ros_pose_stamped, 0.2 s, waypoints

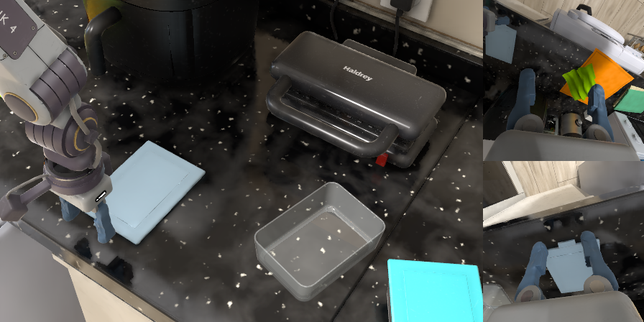R 299 -256 964, 0 0 -100, 17 99 0, 46. L 311 -25 1243, 0 0 -100, 0 100 0, 72. Base. Camera -90 -643 1671, 60 26 -75, 41 -91 1
right_pose: {position: {x: 0.2987, y: -0.2564, z: 0.9641}, orientation: {x: -0.085, y: -0.996, z: 0.000, w: 0.000}}
right_gripper: {position: 0.0460}
left_pose: {position: {x: 0.3106, y: -0.0246, z: 1.2425}, orientation: {x: 0.000, y: -1.000, z: 0.000, w: 0.000}}
left_gripper: {position: 0.0720}
base: {forward: 0.0000, left: 0.0000, turn_left: 0.000}

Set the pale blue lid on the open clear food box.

right_pose: {position: {x: 0.3040, y: -0.2573, z: 0.9496}, orientation: {x: -0.085, y: -0.996, z: 0.000, w: 0.000}}
base: {forward: -0.0003, left: 0.0000, turn_left: 0.000}
